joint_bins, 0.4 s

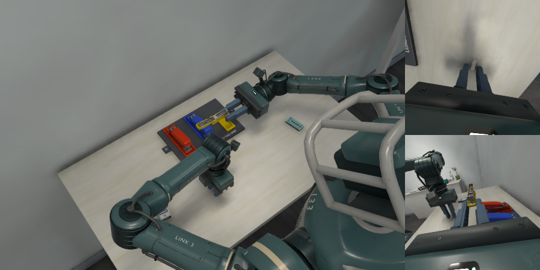R joints 70 40 -88 76 -2 54 -108, 531 -47 127, 1 100 0, 100 -1 1, 18. L joints 90 32 -103 110 -94 79 -12, 400 95 16, 0 1 -100, -100 0 0, 19. Torso joints 256. Base. Camera -68 467 1124, 47 -34 -81, -59 -81 -1

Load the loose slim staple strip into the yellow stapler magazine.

128 128 128 128 128 128 128 32 128 128 128 128 128 128 128 36 128 128 128 128
